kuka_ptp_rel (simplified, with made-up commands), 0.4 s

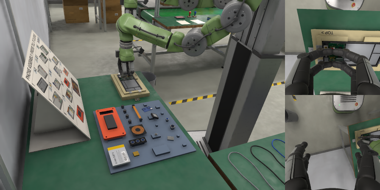R joints 6 -23 95 46 107 162 11, 472 -242 213, 0 0 -100, 0 100 0, 126, tips 18 -74 147, 18 74 147, -18 74 147, -18 -74 147. L joints -28 16 19 67 135 127 86, 507 -24 26, 1 0 -100, -23 97 0, 0, tips 18 7 130, 18 -6 130, -18 -6 131, -18 6 131. Torso joints 749. Camera 558 938 537, -12 -83 -54, -99 12 5

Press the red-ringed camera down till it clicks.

R: PTP_REL {A1 0.00, A2 0.32, A3 -0.21, A4 -0.17, A5 0.03, A6 -0.03, A7 0.03}
L: PTP_REL {A1 -0.01, A2 -0.01, A3 -1.34, A4 -0.25, A5 1.55, A6 -2.49, A7 1.55}
L: SET_thumb({thumb_x 0.0, thumb_y -1.0, thumb_z -0.2})
L: SET_index({index_x 0.0, index_y 2.8, index_z -0.8})
